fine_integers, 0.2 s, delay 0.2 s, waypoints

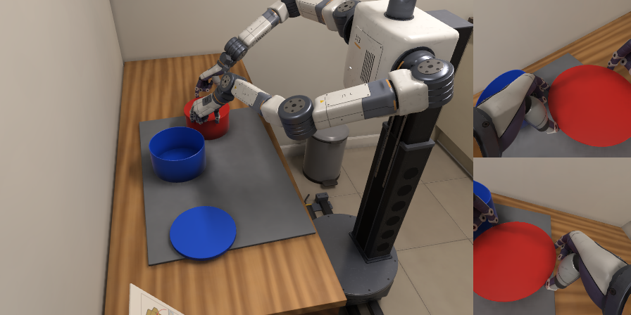R 543 -402 107, 12 28 -95, 93 -36 1, 50, tips 3 2 123, 12 92 125, 6 43 75, -10 40 66, -22 39 59. L 584 -254 107, -3 -30 -95, -99 14 -1, 51, tips 1 -2 123, 13 -92 125, 6 -44 75, -10 -40 66, -22 -39 60. Base. Camera 739 955 935, -17 -75 -64, -97 23 -1
54326,-40150,10709,-24292,-16711,-3861,5047,268,245,12312,1233,9235,12502,627,4349,7475,-975,4046,6633,-2167,3927,5910,58393,-25391,10687,19049,-21875,3058,5142,116,-158,12270,1290,-9248,12526,611,-4351,7464,-1012,-4015,6627,-2164,-3904,6000,0,0,0

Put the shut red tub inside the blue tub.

54815,-38763,11837,-24236,-16622,-4043,3400,1467,962,12483,1493,8253,12591,627,4354,7077,-975,4046,6433,-2067,3927,5610,57909,-26533,11828,19019,-21759,3188,3402,1500,-1188,12447,1537,-8452,12623,612,-4358,6989,-1006,-4009,6188,-2035,-3908,5585,0,9,-1
